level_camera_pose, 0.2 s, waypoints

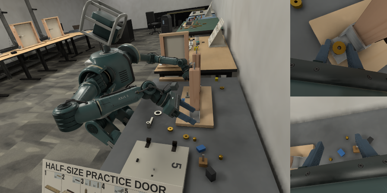R 131 427 578, 80 58 -17, -20 -1 -98, 75. L 302 591 1160, 39 71 -59, -83 0 -56, 37. Base. Camera 1378, -7 48 88, 99 14 0
R533607394580558483480499402075 L576648540539571441417500444037 B500500500

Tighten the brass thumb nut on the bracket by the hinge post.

R533607395 L575648540555571456438499421037
